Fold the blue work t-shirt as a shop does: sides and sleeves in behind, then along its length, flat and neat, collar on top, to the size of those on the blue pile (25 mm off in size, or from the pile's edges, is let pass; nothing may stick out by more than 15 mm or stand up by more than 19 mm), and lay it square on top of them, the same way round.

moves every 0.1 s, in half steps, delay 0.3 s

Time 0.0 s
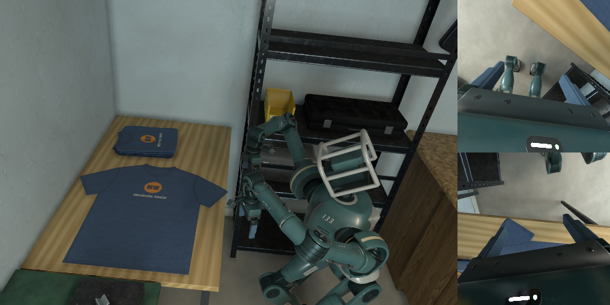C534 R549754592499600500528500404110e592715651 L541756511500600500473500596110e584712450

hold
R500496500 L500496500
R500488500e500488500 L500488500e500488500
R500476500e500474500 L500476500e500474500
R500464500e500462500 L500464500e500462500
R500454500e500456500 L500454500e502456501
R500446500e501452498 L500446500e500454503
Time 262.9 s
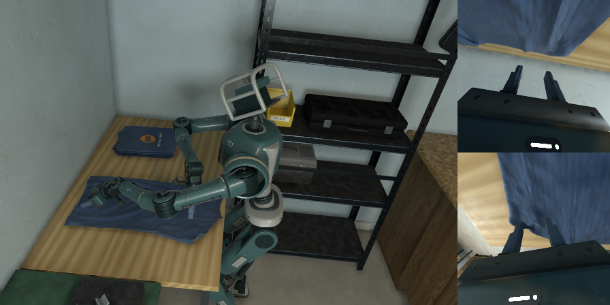C534 R486786552498596472506528596045e467727639 L369788565423561516480500402044e464731507

B500508495
B500507496
B499504498
hold
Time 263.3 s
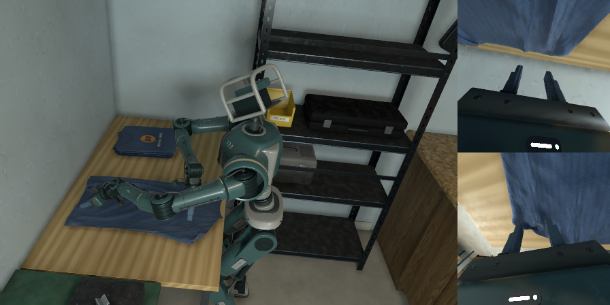C534 R485786549498596472508528596045e468727637 L369788564423561517478500402044e463731505

hold
hold
hold
hold
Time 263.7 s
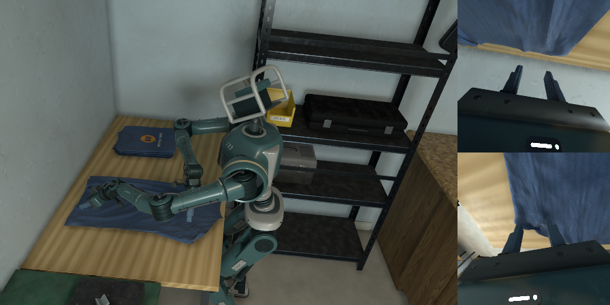C534 R485786548497596472508528596045e468727636 L369788564423561518478500403044e463731504

hold
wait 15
B500502500
B499507500
B497515500
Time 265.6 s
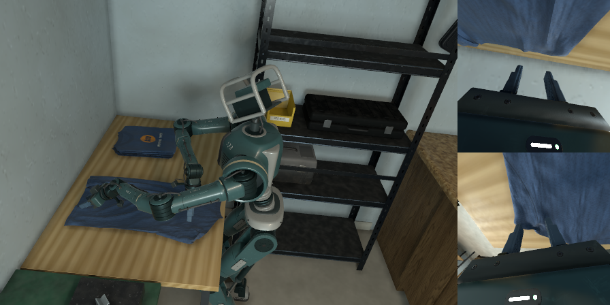C534 R485786548498596472508528596045e468727636 L369788564423561518478500403044e463731504

B496521500
B497522500
B498516500
hold
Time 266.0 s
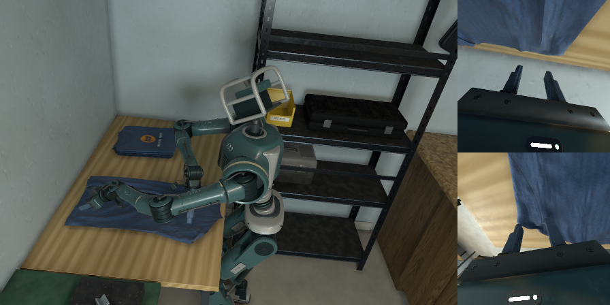C534 R486786543497596472508528596045e468727631 L369788558423561518478500403044e463731499

hold
hold
hold
hold
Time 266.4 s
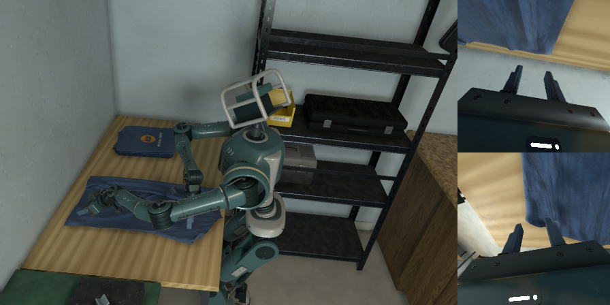C534 R486786539497596472508528596045e469727627 L369788554423561518478500403044e463731494

hold
R500502497501502498500 L497502497
R499506492501506496500 L494506495
R499512486502508494500 L491512489500498500500
